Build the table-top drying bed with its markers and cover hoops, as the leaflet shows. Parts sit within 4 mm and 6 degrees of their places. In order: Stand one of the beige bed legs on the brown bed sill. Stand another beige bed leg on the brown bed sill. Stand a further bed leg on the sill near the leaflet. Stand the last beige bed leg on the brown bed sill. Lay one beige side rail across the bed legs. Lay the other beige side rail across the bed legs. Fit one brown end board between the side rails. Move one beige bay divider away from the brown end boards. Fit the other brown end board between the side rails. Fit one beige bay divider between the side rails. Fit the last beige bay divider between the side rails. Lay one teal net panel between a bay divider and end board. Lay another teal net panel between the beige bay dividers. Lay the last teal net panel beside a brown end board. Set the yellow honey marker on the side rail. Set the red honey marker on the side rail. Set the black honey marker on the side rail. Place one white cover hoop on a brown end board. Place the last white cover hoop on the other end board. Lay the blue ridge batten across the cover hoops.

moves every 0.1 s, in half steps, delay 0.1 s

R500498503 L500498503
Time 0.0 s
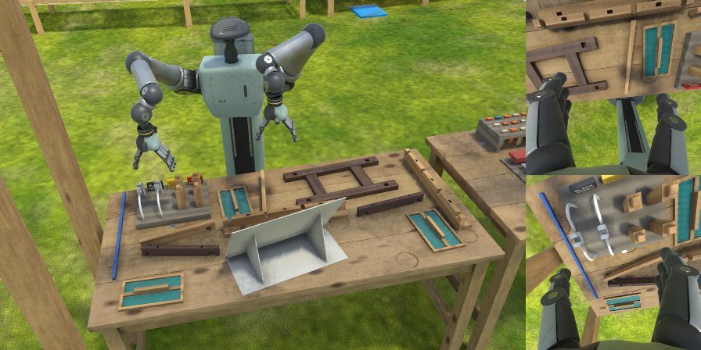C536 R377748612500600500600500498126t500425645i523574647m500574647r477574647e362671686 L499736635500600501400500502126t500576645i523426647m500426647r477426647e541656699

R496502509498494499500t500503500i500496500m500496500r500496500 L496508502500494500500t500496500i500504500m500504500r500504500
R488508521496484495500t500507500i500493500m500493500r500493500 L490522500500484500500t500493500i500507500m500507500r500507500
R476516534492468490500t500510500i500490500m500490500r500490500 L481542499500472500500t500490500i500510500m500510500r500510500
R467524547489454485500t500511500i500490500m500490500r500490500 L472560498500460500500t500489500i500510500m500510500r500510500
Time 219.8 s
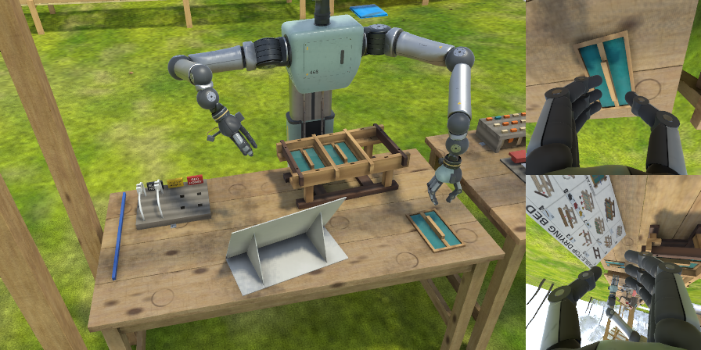C536 R474719587555581480491529595034t500473645i523525647m500525647r477525647e408671670 L653784582493600495600507498034t500527645i523475646m500475647r477475647e670673649

L491542471506472492500
L494524484503482495500
L499510494
L500502500498498499500
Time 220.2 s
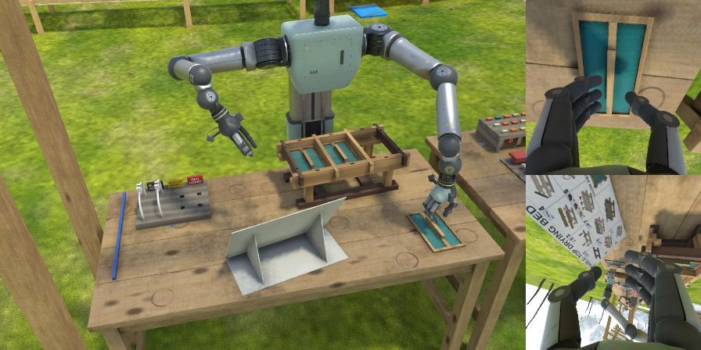C536 R474719587555581480491529595034t500473645i523525647m500525647r477525647e408671670 L650795574500600501598500522034t500527645i523475646m500475647r477475647e655683638

hold
hold
hold
hold
L502498504
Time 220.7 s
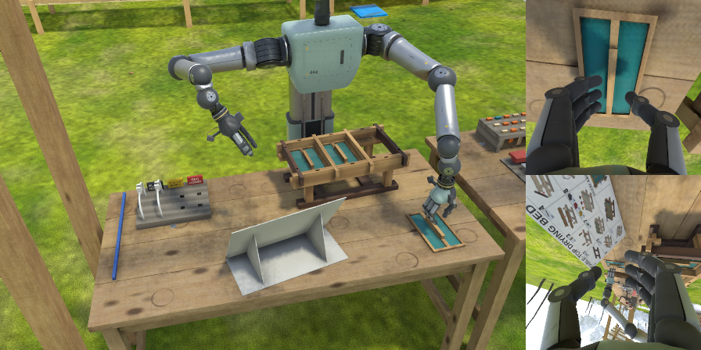C536 R474719587555581480491529595034t500473645i523525647m500525647r477525647e408671670 L650796574501600500597499523034t500527645i523475646m500475647r477475647e655683638

L504498505
hold
hold
hold
L499516504
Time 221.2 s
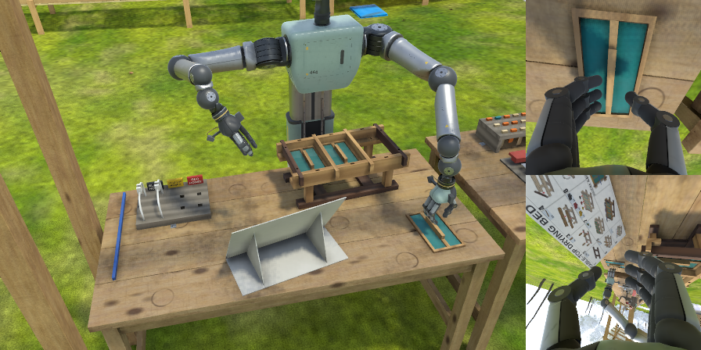C536 R474719587555581480491529595034t500473645i523525647m500525647r477525647e408671670 L650796574501600500597499523034t500527645i523475646m500475647r477475647e655683638

L497536505500500503500
L497548505
L500548503t500499500i500501500m500502500r500502500
L500540503t500496500i500505500m500505500r500505500
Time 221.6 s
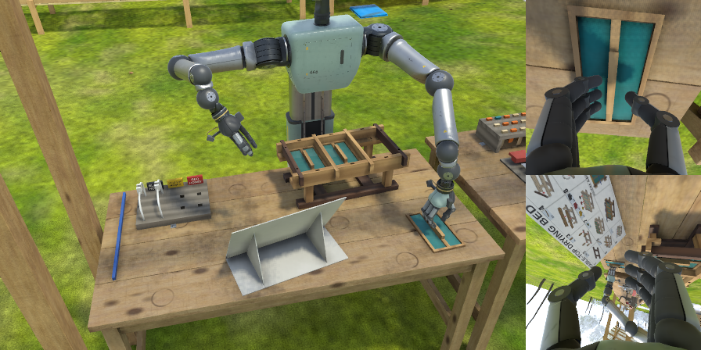C536 R474719587555581480491529595034t500473645i523525647m500525647r477525647e408671670 L649802574499600501597500523034t500527645i523475646m500475647r477475647e652688637

L500526503m500505500r500505500
L500512503t500496500i500505500m500505500r500505500
Lt500496500i500505500m500505500r500505500
L502498504t500496500i500505500m500505500r500505500
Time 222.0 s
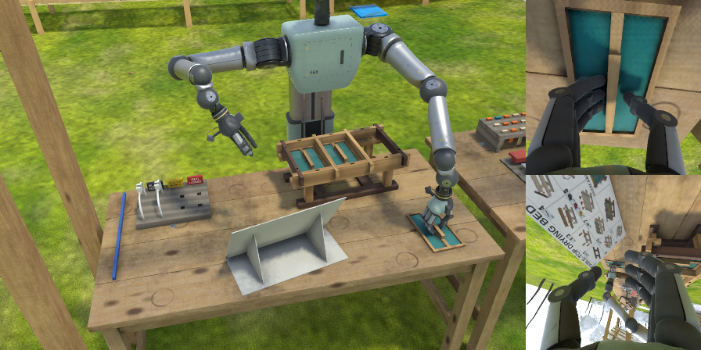C536 R474719587555581480491529595034t500473645i523525647m500525647r477525647e408671670 L649809574499600501597501523026t500523645i523480646m500480647r477479647e648693636

Lt500496500i500505500m500505500r500505500
Lt500496500i500505500m500505500r500505500
Lt500496500i500505500m500505500r500505500
Lt500496501i500505500m500506500r500505500
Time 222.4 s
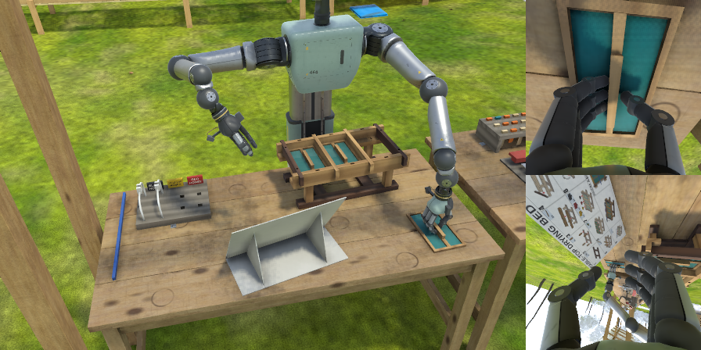C536 R474719587555581480491529595034t500473645i523525647m500525647r477525647e408671670 L649809575499600500597500523016t500519644i523485647m500485647r477485647e648693636

Lt500496501i500505500m500506500r500506500
Lt500500501i500501500m500501500r500501500
Lt500489495i500505497m500506497r500506497
Lt500477488i500511495m500511494r500511494
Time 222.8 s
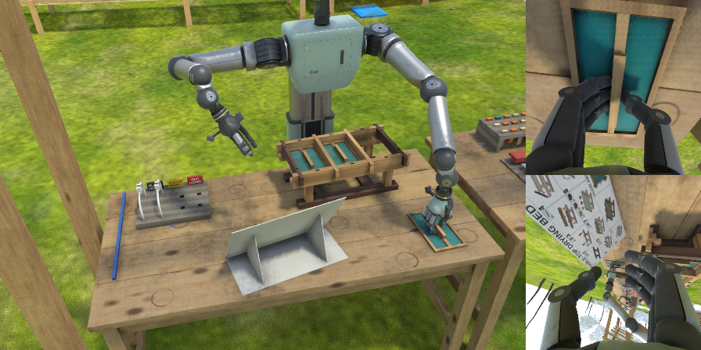C536 R474719587555581480491529595034t500473645i523525647m500525647r477525647e408671670 L649809575499600500597500523011t500518646i523489647m500489648r477489647e648693636

L500500503t500470482i500515493m500516492r500516492
L500496503r500515493
L500484503i500516493m500516493r500516493
L500468503t500472484m500517493
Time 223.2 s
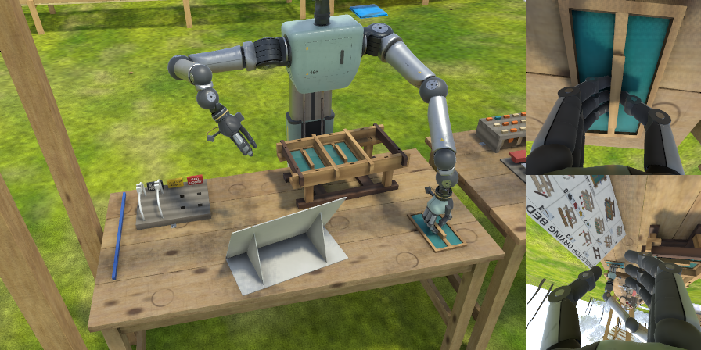C536 R474719587555581480491529595034t500473645i523525647m500525647r477525647e408671670 L649809575499600500597501523008t500515644i523489646m500490646r477490646e648693636

L499448504e523458502
L500430503
L502408504
L500390507
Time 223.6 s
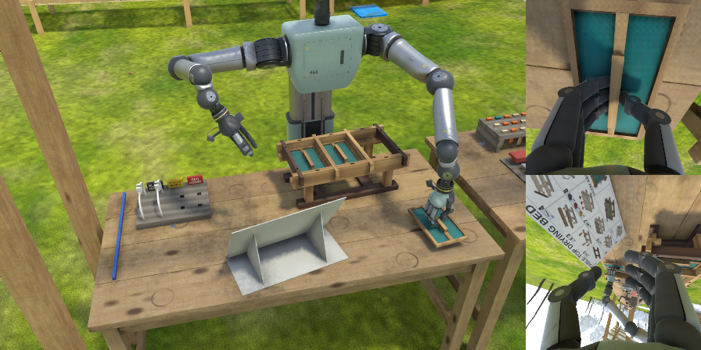C536 R474719587555581480491529595034t500473645i523525647m500525647r477525647e408671670 L649799574500600500597500523008t500515644i523489646m500489647r477489646e654685637

L491384513
L480386525
L462400544502498501500e535440527
L447416561e533446530
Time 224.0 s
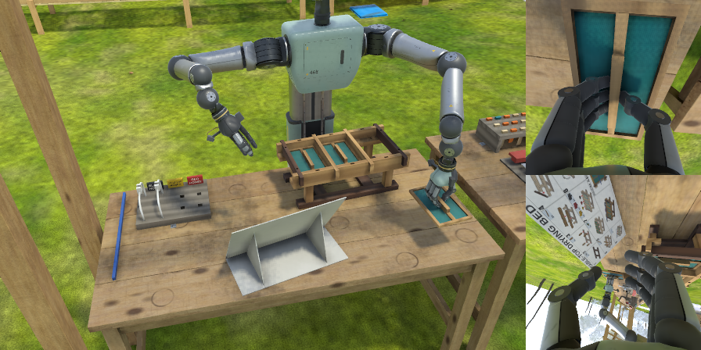C536 R474719587555581480491529595034t500473645i523525647m500525647r477525647e408671670 L647775577500600500597500523008t500515644i523489646m500489647r477489646e664670642

L434436576500498503500
L425452582e526470528
L422464587502498504500e513464519
L419470587
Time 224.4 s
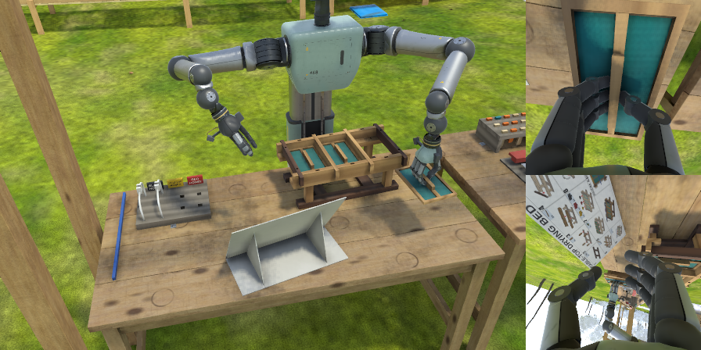C536 R474719587555581480491529595034t500473645i523525647m500525647r477525647e408671670 L633760591499600499597501524008t500515644i523489646m500489647r477489646e671660650

L421476588500498503500
L419474587e499478502
L422474587500498503500e487466494
L424474583e482472487
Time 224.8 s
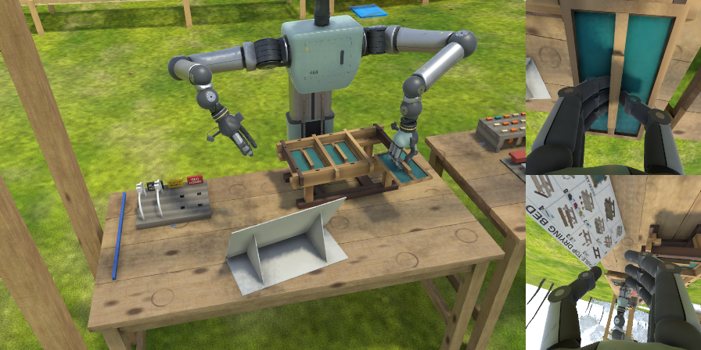C536 R474719587555581480491529595034t500473645i523525647m500525647r477525647e408671669 L616754610497600499597503525008t500515644i523489646m500489647r477489646e673655653

L440484568e488488486
L454492551500500503500e488498486
L475508532e492504490
L491518516
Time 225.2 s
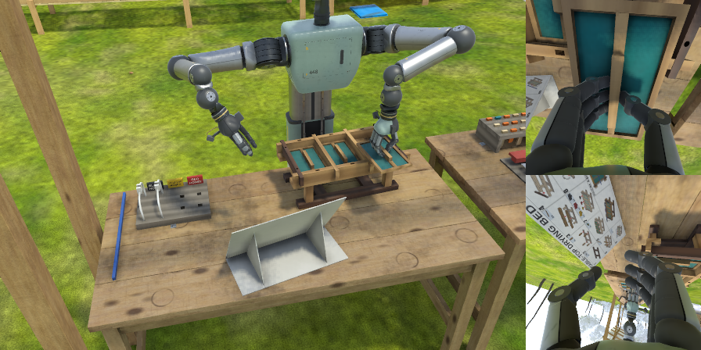C536 R474719587555581480491529595034t500473645i523525647m500525647r477525647e408671669 L602750625496600499597504526008t500515644i523489646m500489647r477489646e669651650

L498512506
hold
hold
hold
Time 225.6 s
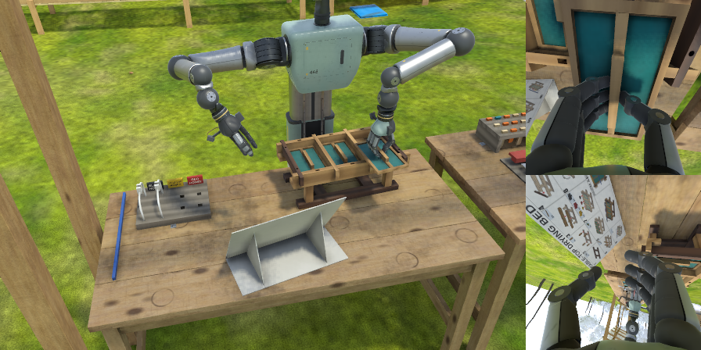C536 R474719587555581480491529595034t500473645i523525647m500525647r477525647e408671669 L601752627496600499596504526008t500515644i523489646m500489647r477489646e669652649

B492503500
L502500501 B479507500
B464512501
B453516501
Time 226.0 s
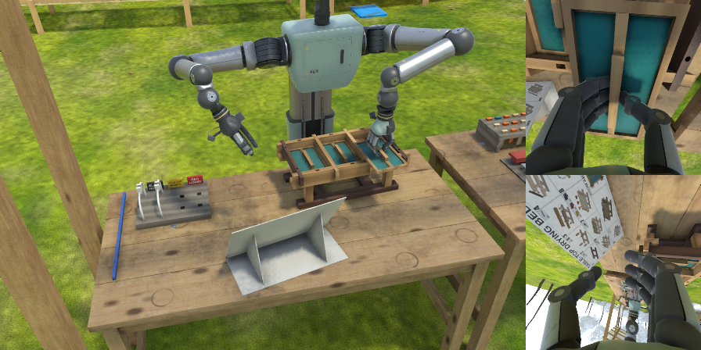C536 R474720591555581481491529595034t500473645i523525647m500525647r477525647e408671674 L601753631496600500596504526008t500515644i523489646m500489647r477489646e669652653

B447518501
Lt500473485m500518491 B445519500
B450517501
B458514501
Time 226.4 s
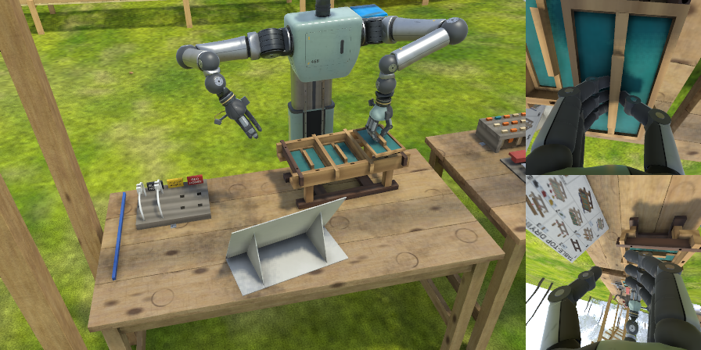C536 R478718618555581480490530595034t500473645i523525647m500525647r477525647e411671696 L605752658495600499596505526008t500515644i523489646m500489647r477489646e673652676

B470510501
B484505500
hold
hold
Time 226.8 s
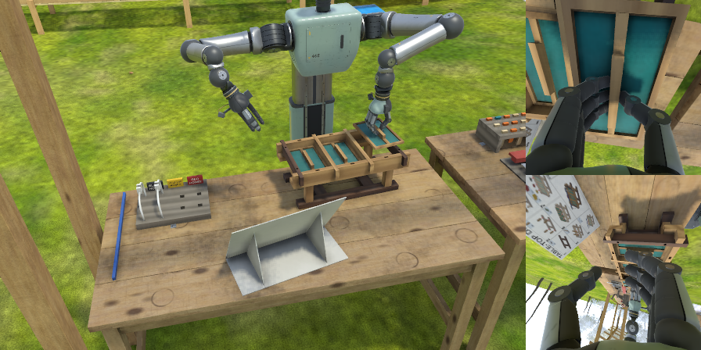C536 R480718629555581480490530595034t500473645i523525647m500525647r477525647e414671710 L607752669495600499596505526008t500515644i523489646m500489647r477489646e674653691

hold
hold
hold
hold
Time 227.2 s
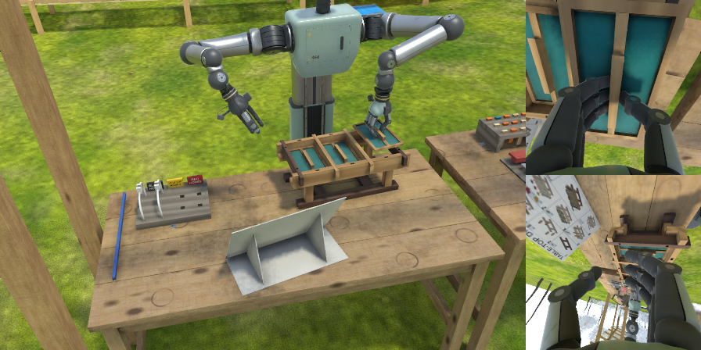C536 R480719627555581481490529595034t500473645i523525647m500525647r477525647e413671710 L606753667496600499596504526008t500515644i523489646m500489647r477489646e674652690

hold
hold
hold
L500500500
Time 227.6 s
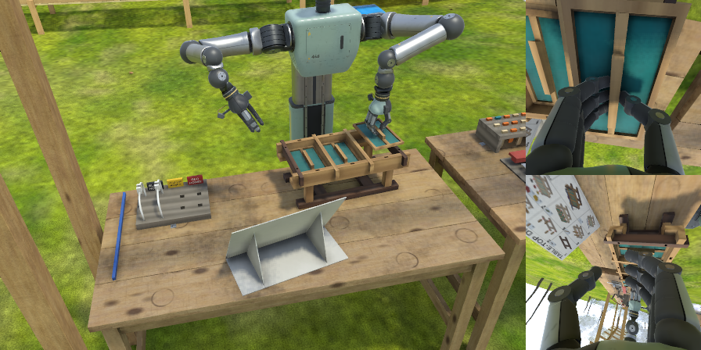C536 R480719628555581481490529595034t500473645i523525647m500525647r477525647e413671710 L607752668496600499596505526008t500515644i523489646m500489647r477489646e674652690

L493504500500502500500
L485510497500506500500
L488514496
L496514499
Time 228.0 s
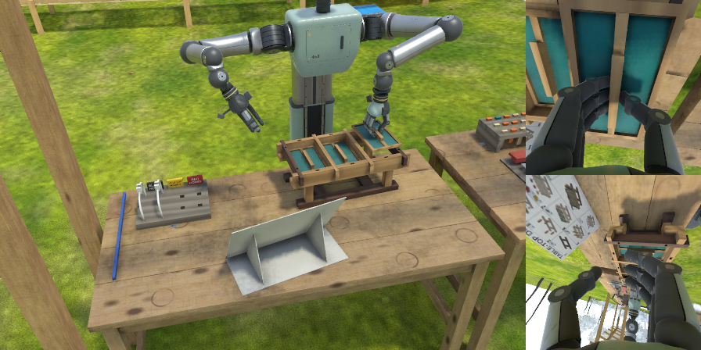C536 R480719628555581481490529595034t500473645i523525647m500525647r477525647e413671710 L604754667496600499597504524008t500515644i523489646m500489647r477489646e672653688

L502510501
hold
hold
hold
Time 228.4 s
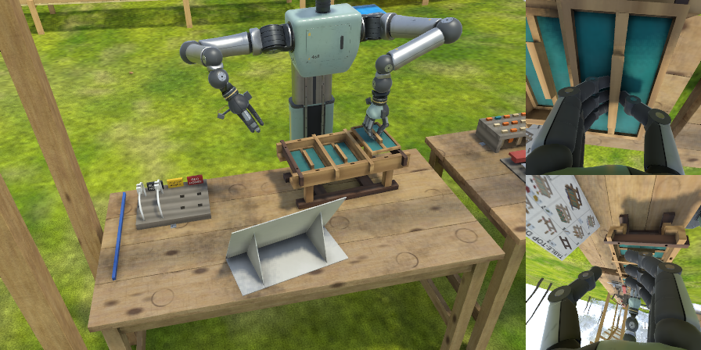C536 R480719628555581481490529595034t500473645i523525647m500525647r477525647e413671710 L604756667496600500597504524008t500515644i523489646m500489647r477489646e672655687

hold
hold
L500508503498500503500
L500516503498500506500
L502518504
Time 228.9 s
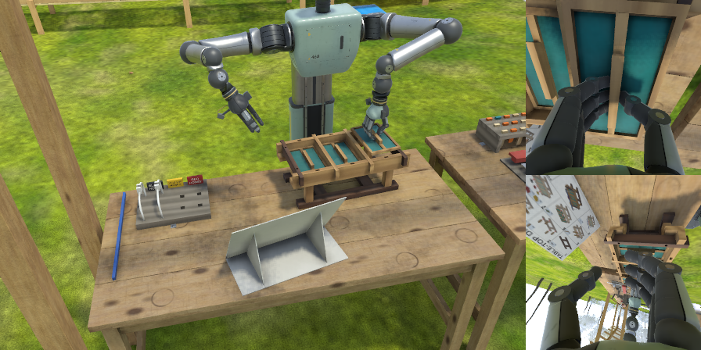C536 R480719628555581481490529595034t500473645i523525647m500525647r477525647e413671710 L604757667494600499597506524008t500515644i523489646m500489647r477489646e672655688

L503516502498500503500
L499512502
L496506502
L500502500
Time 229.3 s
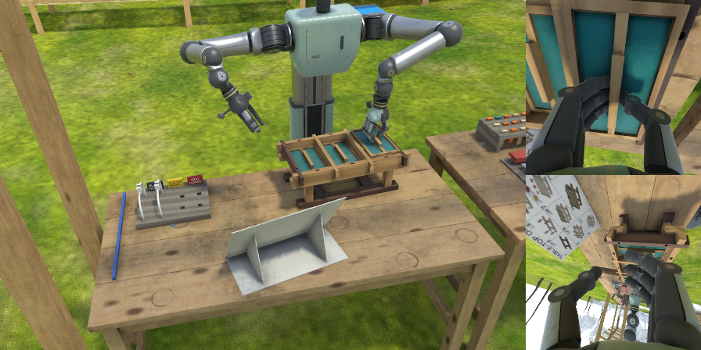C536 R480719628555581481490529595034t500473645i523525647m500525647r477525647e413671710 L604761667492600498597508524008t500515644i523489646m500489647r477489646e674659688

L504502501
L507502505
L505500506
L503500507
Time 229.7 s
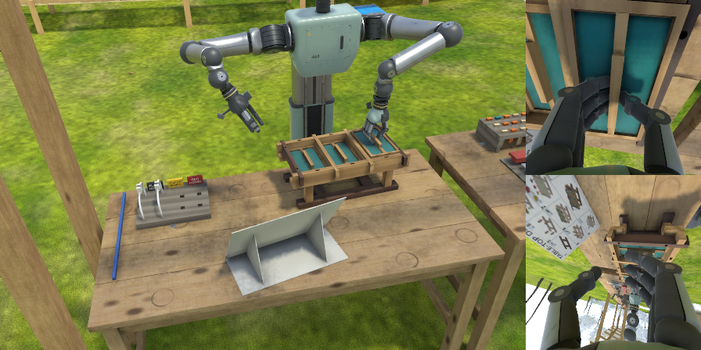C536 R480719628555581481490529595034t500473645i523525647m500525647r477525647e413671710 L604761667492600498597508524008t500515644i523489646m500489647r477489646e674659688

L501502506
L498502503
L497502500
L502504501
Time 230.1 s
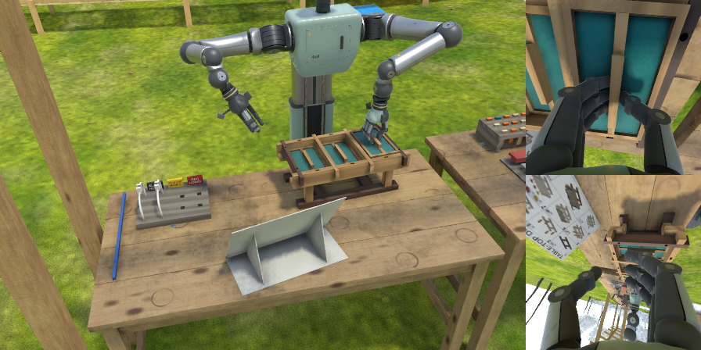C536 R480719628555581481490529595034t500473645i523525647m500525647r477525647e413671710 L603762667492600498597508524008t500515644i523489646m500489647r477489646e674660688

L503506502
hold
L503500502
hold
hold
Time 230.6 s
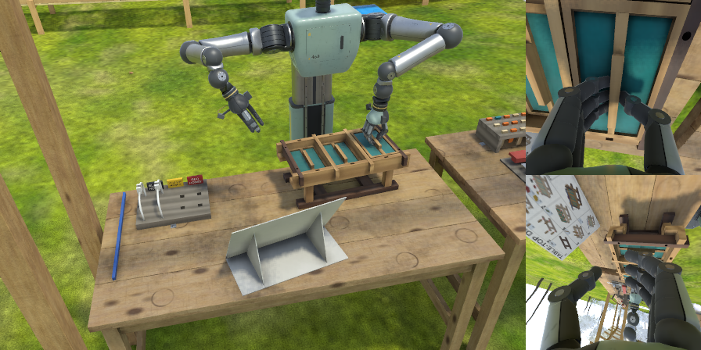C536 R480719628555581481490529595034t500473645i523525647m500525647r477525647e413671710 L604763667492600498597508524008t500515644i523489646m500489647r477489646e674660688

hold
L502510501
L502524501
L503530502
L502530504
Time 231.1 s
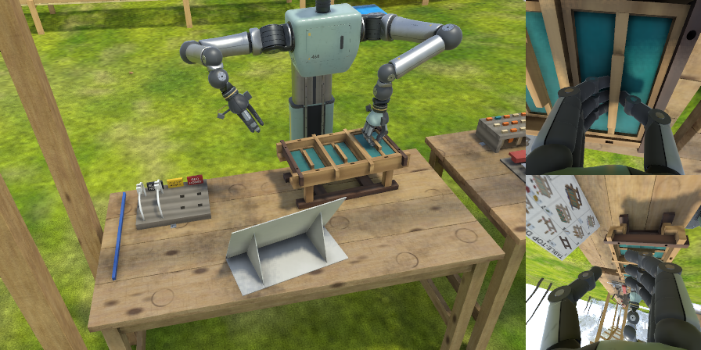C536 R480719628555581481490529595034t500473645i523525647m500525647r477525647e413671710 L604766667492600498597508524008t500515644i523489646m500489647r477489646e673662688

L502526504t500474486i500517492e496510495
L502520504
L503510502
hold
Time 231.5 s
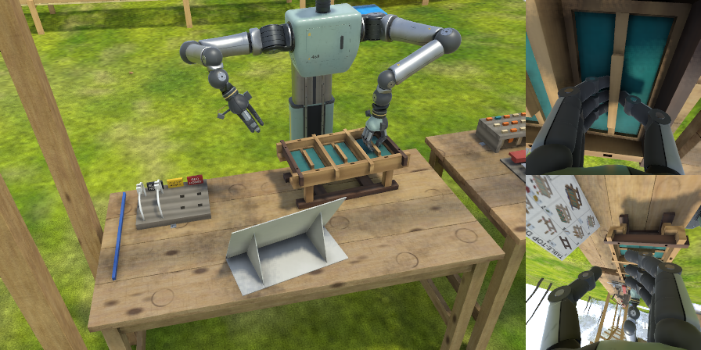C536 R480719628555581481490529595034t500473645i523525647m500525647r477525647e413671710 L604772667492600498597508524008t500515644i523489646m500489647r477489646e672665687

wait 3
Lt500486494i500509497m500510496r500509497
L502500501t500499500i500501500m500501500r500501500
Lt500501500i500499500m500499500r500499500
hold
Lt500500499i500499500m500499500r500499500
